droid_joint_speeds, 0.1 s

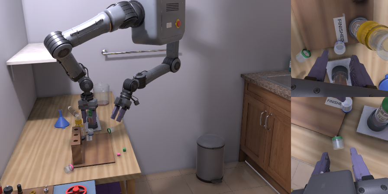R joints 3 10 -76 94 -6 -50 9, 182 183 74, 15 54 -83, 96 -27 0, 46. L joints 55 64 -107 115 -48 -32 65, 262 313 92, 0 0 -100, 90 43 0, 46. Torso joints 657. Base. Camera -843 1400 717, 53 -79 -31, -84 -55 -3

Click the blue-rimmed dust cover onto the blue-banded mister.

[0.00, 0.00, 0.00, 0.00, 0.00, 0.00, 0.00, 0.51, -0.20, -0.17, -0.04, -0.36, 0.32, 0.04, -0.24, 0.51, 0.000, 0.000, 0.000, 0.00]
